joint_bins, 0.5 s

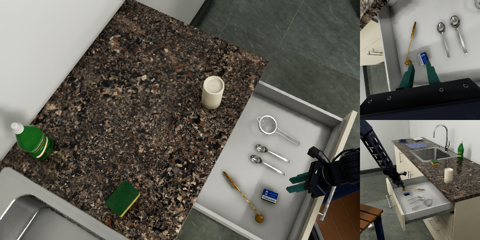R joints -73 28 2 126 -10 -9 -134, 313 574 127, 11 56 -82, 65 -66 -37, 30. Camera 197 982 1234, 36 -10 -93, -28 -96 0

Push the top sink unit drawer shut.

63 101 73 166 138 142 75 69
